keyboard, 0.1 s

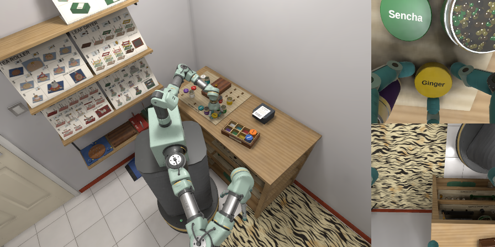R 109 1046 365, 0 100 0, -16 0 99, 142, tips 0 -82 147, 71 41 147, -71 41 147. L 51 1281 1138, 0 100 0, 98 0 -21, 52, tips 0 34 147, 30 -17 147, -29 -17 147. Base. Camera 1306, -11 76 64, 99 14 0

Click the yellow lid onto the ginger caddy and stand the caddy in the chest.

L> x9 thumb 0 -3 0 index -3 2 0 middle 3 2 0
